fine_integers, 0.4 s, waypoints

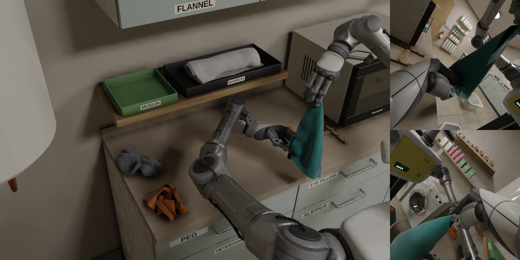R 564 -28 343, -11 40 -91, -67 65 37, 0, tips 19 54 131, 28 60 137, 7 55 135, -11 52 132. L 588 5 128, -94 -24 -26, -24 97 -2, 0, tips 19 -53 131, 28 -60 136, 9 -56 138, -11 -51 131. Base. Camera -330 543 996, 78 -18 -61, -23 -97 -1
56443,-2803,34315,-11215,28097,6635,0,1942,5419,13095,2794,5976,13669,722,5521,13468,-1127,5178,13153,58850,492,12848,2128,-18282,1852,0,1930,-5345,13088,2751,-5980,13569,917,-5635,13778,-1100,-5090,13092,0,0,0

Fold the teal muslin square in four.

56340,-2368,34315,-10688,28093,6382,0,2246,8249,11299,1959,3472,12436,603,4455,12869,-1129,5265,13154,59161,4013,13848,2577,-20177,2174,0,2205,-8094,11394,2074,-3857,12475,475,-3934,12781,-1100,-5150,13100,58,2,-2
